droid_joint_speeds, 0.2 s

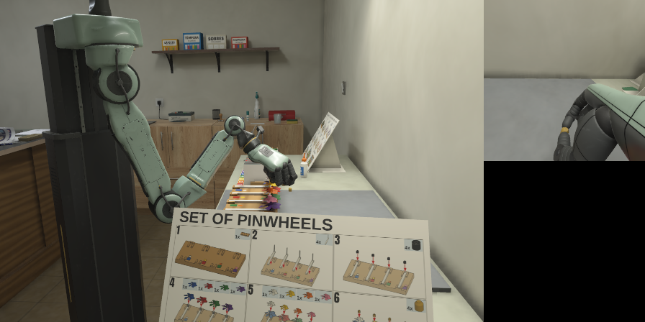R joints -70 12 127 -35 -104 61, 350 440 122, 9 34 -94, 100 -7 7, 1, tips 22 41 128, 25 68 130, 8 55 75, -13 52 68. Torso joints 566. Base. Camera 1105 -573 498, -67 71 -22, 73 68 -2

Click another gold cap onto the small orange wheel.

[-0.51, -0.05, 0.07, -0.31, -0.16, 0.23, 1.00, 0.000, 0.000, 0.000, 0.000, 0.000, 0.000, 0.000, 0.000, 0.000, 0.000, 0.000, 0.000, 0.000, 0.000, 0.000, 0.00]
